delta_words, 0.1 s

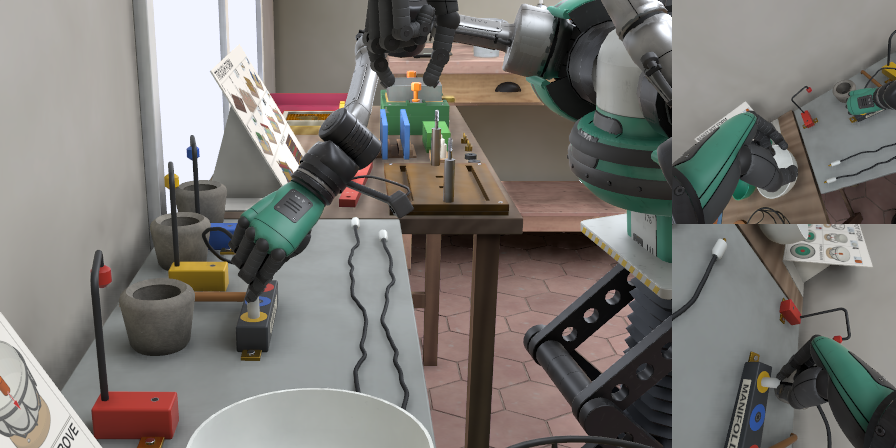R -101 418 1046, -45 87 19, -40 -1 -91, 0, tips 8 37 124, 16 55 127, 7 43 70, -10 41 62, -22 40 57. L 69 123 861, 0 100 0, 99 0 11, 15, tips 15 -26 125, 15 -68 125, 6 -44 75, -10 -40 66, -21 -39 59. Base. Camera 1343, 0 30 95, 100 1 0

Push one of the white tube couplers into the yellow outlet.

R left 1 down 12 away 4 tipaway 1 tipright 1t508510498i502488497m500500500r500500500l500500500 L left 2 down 1 tipaway 0 close 1t499500500i500500500m500500500r500500500l500500500 B500500500
